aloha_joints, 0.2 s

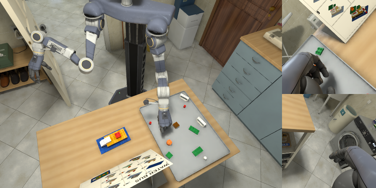R joints -8 64 64 103 -28 -108 -67, 470 -400 1041, 0 0 -100, 100 0 0, 96, tips 15 -12 123, 21 106 124, 4 106 125, -13 107 122, -28 104 102. L joints 61 21 -40 103 7 -82 13, 474 403 910, 1 1 -100, -87 -49 -2, 11, tips 18 -29 106, 17 -66 107, 6 -44 74, -10 -40 66, -22 -39 59. Torso joints 619. Base. Camera 912 404 1845, -55 -18 -82, -36 93 4
[1.058, 0.373, -0.703, 1.799, 0.114, -1.427, 0.226, 0.12, 0.018, -0.029, 0.106, 0.017, -0.066, 0.107, 0.006, -0.044, 0.074, -0.010, -0.040, 0.066, -0.022, -0.039, 0.059, -0.143, 1.116, 1.125, 1.795, -0.493, -1.889, -1.168, 1.00, 0.015, -0.012, 0.123, 0.021, 0.106, 0.124, 0.004, 0.106, 0.125, -0.013, 0.107, 0.122, -0.028, 0.104, 0.102, 0.619, 0.000, 0.000, 0.000]

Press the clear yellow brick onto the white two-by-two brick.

[1.101, 0.339, -0.661, 1.817, 0.041, -1.439, 0.279, 0.12, 0.018, -0.028, 0.107, 0.018, -0.065, 0.108, 0.006, -0.044, 0.074, -0.010, -0.040, 0.066, -0.021, -0.039, 0.059, -0.143, 1.116, 1.125, 1.795, -0.493, -1.889, -1.168, 1.00, 0.015, -0.012, 0.123, 0.021, 0.106, 0.124, 0.004, 0.106, 0.125, -0.013, 0.107, 0.122, -0.028, 0.104, 0.102, 0.619, 0.000, 0.000, 0.000]
